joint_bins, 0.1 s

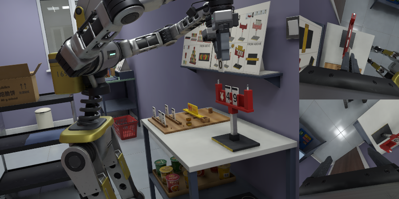R joints 122 34 -109 71 -66 98 -146, 516 -230 407, 0 0 -100, 0 100 0, 110. L joints 100 33 -78 74 99 -95 160, 542 151 378, 11 -23 -97, -90 -44 0, 4. Torso joints 463. Base. Camera 433 -1058 465, -17 96 -20, 98 15 -11

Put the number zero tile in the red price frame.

128 128 128 128 128 128 128 255 128 111 127 109 125 129 125 0 128 128 128 128
